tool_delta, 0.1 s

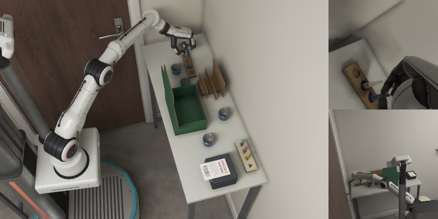R 65 1496 1335, 25 90 -36, 92 -11 37, 0, tips 24 52 154, 26 78 157, 9 62 104, -14 57 93, -30 56 84. Base. Camera 1541, -3 84 55, 100 4 0

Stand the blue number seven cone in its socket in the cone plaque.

R495501492t501503499i501497499m500500495r500500497l501501497 B500500500
